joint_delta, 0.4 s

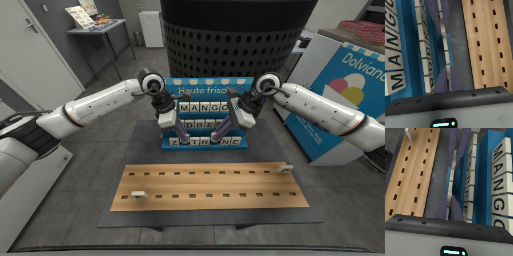R joints 68 41 -67 97 -88 79 -41, 480 -97 938, -1 46 -89, 100 2 0, 11. L joints 71 27 -70 94 -98 85 -26, 479 33 931, 1 -31 -95, -100 -2 0, 11. Torso joints 385. Base. Head 0 48. Camera 149 0 1352, 67 0 -74, 0 -100 0

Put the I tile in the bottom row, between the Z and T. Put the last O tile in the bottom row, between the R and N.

R492501496498493490495489 L499501500500500499499489 E500500
